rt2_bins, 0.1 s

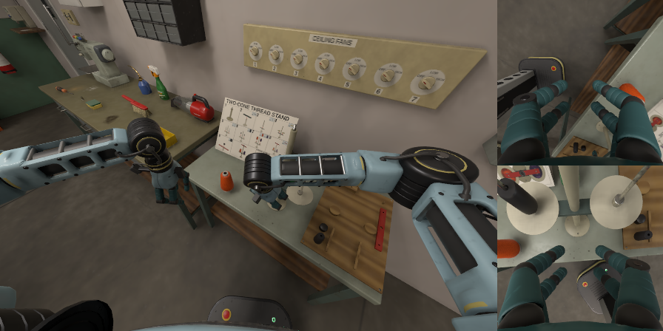R 448 -41 178, 30 -21 -93, -57 -82 0, 42, tips 19 -29 131, 19 29 131, -19 29 131, -19 -28 131. L 402 252 228, 0 0 -100, 100 0 0, 34, tips 19 25 131, 19 -25 131, -19 -25 131, -19 25 131. Base. Camera 133 8 672, 68 5 -74, 8 -100 0

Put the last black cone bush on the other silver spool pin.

0 118 114 121 127 127 124 158 128 128 128 128 128 128 128 128 128 128 128 128 128 128 128 128 128 128 177 128 128 128 128 128 128 128 128 128 128 128 128 128 128 128
